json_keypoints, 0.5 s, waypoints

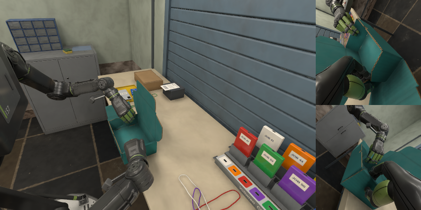R 439 -111 46, 30 45 -84, -4 89 46, 9, tips 13 43 119, 23 66 125, 7 67 125, -10 43 56, -22 42 50. L 475 121 38, 42 1 -91, -2 100 0, 0, tips 15 -39 123, 21 -51 125, 3 -52 125, -12 -52 120, -27 -53 108. Base. Camera 319 -568 592, 36 76 -55, 91 -42 2
{"right": {"points": [402.8, -165.0, 146.5, 439.8, -123.7, 39.1, 438.7, -97.8, 52.6], "thumb": [12.7, 42.6, 119.1], "index": [23.3, 66.3, 125.4], "middle": [7.0, 67.4, 125.0], "ring": [-9.8, 42.6, 56.1], "little": [-22.3, 41.8, 50.5]}, "left": {"points": [423.9, 120.5, 147.2, 474.6, 131.5, 38.5, 475.0, 111.5, 38.5], "thumb": [14.9, -39.5, 123.1], "index": [20.6, -50.8, 124.8], "middle": [3.2, -51.7, 125.0], "ring": [-11.9, -52.3, 120.1], "little": [-27.1, -53.3, 108.2]}, "base": [0.0, 0.0, 0.000]}

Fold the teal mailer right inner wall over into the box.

{"right": {"points": [402.8, -128.5, 149.6, 439.3, -117.9, 35.3, 438.5, -98.1, 38.6], "thumb": [16.1, 39.9, 121.3], "index": [22.9, 61.0, 123.8], "middle": [6.1, 60.6, 122.3], "ring": [-9.9, 42.9, 56.4], "little": [-22.0, 41.8, 50.3]}, "left": {"points": [424.5, 120.9, 146.6, 475.1, 132.0, 37.9, 475.5, 112.0, 37.9], "thumb": [20.8, -74.7, 103.1], "index": [18.7, -26.5, 111.1], "middle": [4.9, -41.9, 119.6], "ring": [-11.4, -48.5, 118.3], "little": [-27.1, -53.1, 108.2]}}
